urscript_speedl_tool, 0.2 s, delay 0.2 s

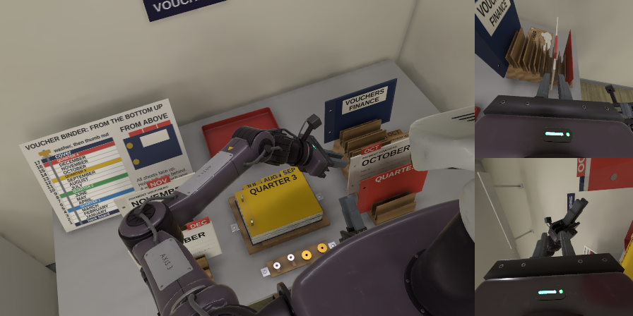R 189 817 428, -28 -58 77, -19 82 54, 25. L 192 824 554, 80 57 18, 33 -18 -93, 16. Base. Camera 1034, -7 82 57, 100 9 0

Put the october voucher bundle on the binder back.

speedl(in_tool([0.000, 0.000, 0.000, 0.00, 0.00, 0.00]), a=5) # right
rq_move(197) # right
speedl(in_tool([0.000, 0.001, 0.094, 0.00, 0.00, 0.00]), a=5) # left
rq_move(217) # left
set_base([0.000, 0.000, 0.00])
